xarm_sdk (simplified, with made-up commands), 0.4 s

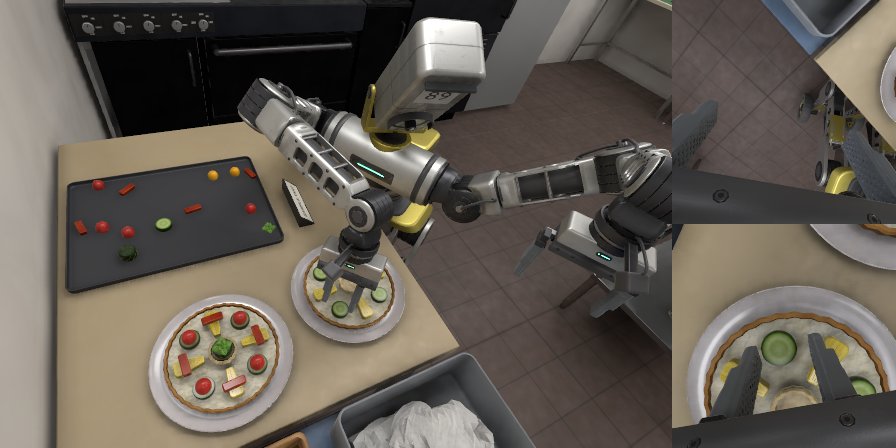R 420 117 58, 24 5 -97, 21 -98 1, 42. L 292 413 234, 0 0 -100, 0 -100 0, 110. Base. Camera 772 232 675, -61 -27 -74, -54 83 14
right.set_servo_cartesian([419.5, 116.8, 58.1, 179.6, -14.3, 12.3])
right.set_gripper_position(324)
left.set_servo_cartesian([291.7, 413.0, 234.4, -180.0, -0.1, 0.1])
left.set_gripper_position(850)
base.move(0.0, 0.0, 0.0)

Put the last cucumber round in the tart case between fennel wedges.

right.set_servo_cartesian([430.6, 35.5, 80.2, 179.5, -11.8, 12.3])
right.set_gripper_position(347)
left.set_servo_cartesian([291.9, 412.5, 234.6, -179.9, -0.1, 0.1])
base.move(0.1, -0.2, 0.0)
